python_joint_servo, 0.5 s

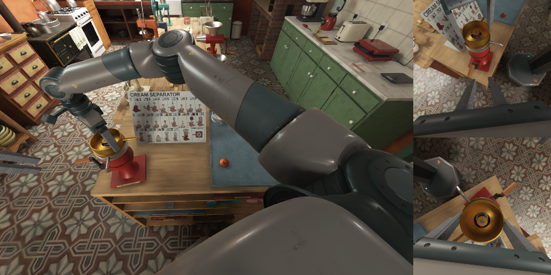R joints 95 -2 -106 65 -79 77 132, 669 99 1099, 0 0 -100, 92 40 0, 116. L joints 101 56 -113 88 -55 61 114, 649 316 1131, 4 -50 -86, -100 -8 0, 36. Torso joints 881. Base. Head -32 50. Camera 124 -37 1601, 54 -34 -77, -53 -85 0
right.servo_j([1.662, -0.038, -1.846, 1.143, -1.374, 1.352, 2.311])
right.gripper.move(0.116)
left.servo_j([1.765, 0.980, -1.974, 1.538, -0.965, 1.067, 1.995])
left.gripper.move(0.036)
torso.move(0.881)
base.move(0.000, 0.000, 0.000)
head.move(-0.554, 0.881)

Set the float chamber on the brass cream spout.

right.servo_j([1.678, -0.037, -1.837, 1.143, -1.362, 1.368, 2.308])
right.gripper.move(0.128)
left.servo_j([1.764, 0.979, -1.974, 1.536, -0.964, 1.067, 1.994])
head.move(-0.553, 0.880)
